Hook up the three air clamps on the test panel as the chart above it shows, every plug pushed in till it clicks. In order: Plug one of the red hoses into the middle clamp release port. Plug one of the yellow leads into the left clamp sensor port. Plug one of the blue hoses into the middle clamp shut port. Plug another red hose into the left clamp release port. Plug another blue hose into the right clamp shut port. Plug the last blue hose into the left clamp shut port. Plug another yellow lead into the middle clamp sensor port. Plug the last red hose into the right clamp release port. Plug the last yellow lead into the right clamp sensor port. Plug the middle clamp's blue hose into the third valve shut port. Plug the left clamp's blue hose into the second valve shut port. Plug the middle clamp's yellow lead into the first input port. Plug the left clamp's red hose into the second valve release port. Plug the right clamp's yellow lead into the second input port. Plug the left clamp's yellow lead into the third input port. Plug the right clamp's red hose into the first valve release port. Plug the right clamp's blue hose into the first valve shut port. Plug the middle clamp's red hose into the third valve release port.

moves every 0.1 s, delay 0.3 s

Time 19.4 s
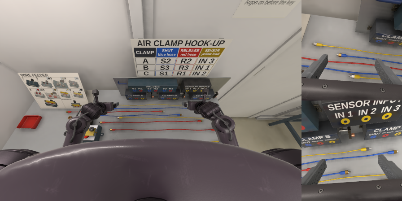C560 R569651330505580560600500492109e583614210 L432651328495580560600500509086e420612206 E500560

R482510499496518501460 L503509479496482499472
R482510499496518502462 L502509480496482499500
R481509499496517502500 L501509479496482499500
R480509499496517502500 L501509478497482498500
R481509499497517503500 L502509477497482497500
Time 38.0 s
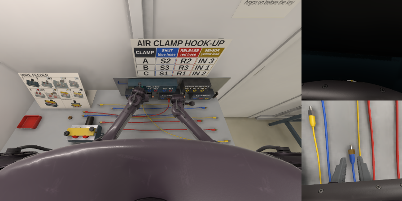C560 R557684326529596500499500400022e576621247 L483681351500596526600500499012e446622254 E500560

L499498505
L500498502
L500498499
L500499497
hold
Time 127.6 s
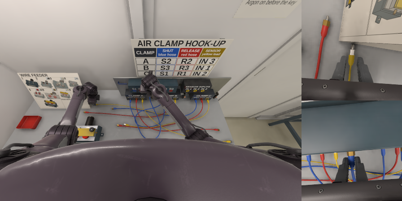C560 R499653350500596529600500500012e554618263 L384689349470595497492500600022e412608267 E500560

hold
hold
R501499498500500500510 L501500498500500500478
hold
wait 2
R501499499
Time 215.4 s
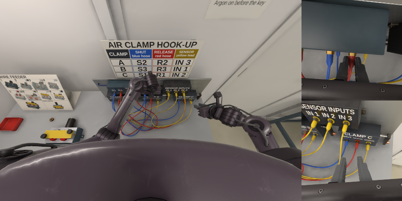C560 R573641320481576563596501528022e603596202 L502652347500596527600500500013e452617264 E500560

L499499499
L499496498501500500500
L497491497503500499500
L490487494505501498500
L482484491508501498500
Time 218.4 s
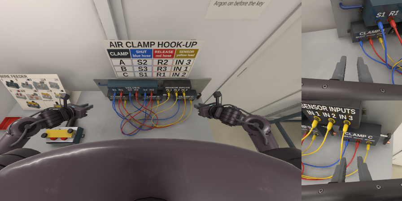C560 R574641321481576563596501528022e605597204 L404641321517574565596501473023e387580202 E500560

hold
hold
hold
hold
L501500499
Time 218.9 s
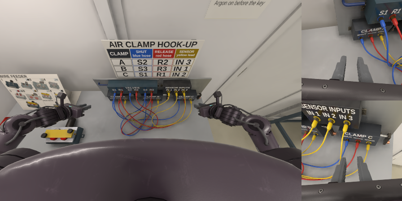C560 R574641321481576563596501528022e605597204 L403641321518575563596499473023e386580202 E500560

L502500499
hold
hold
hold
hold
hold
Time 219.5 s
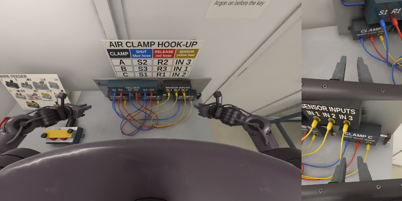C560 R574641321481576563596501528022e605597204 L403641321518575563596499473023e386580202 E500560

hold
hold
hold
hold
hold
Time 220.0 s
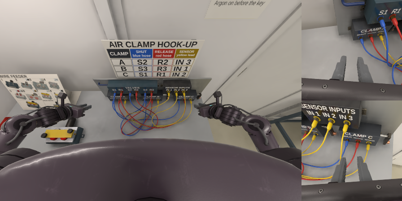C560 R574641321481576563596501528022e605597204 L403641321518575563596499473023e386580202 E500560

hold
hold
hold
hold
hold
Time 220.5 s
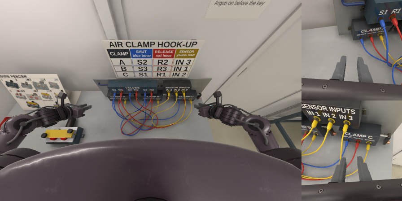C560 R574641321481576563596501528022e605597204 L403641321518575563596499473023e386580202 E500560

done
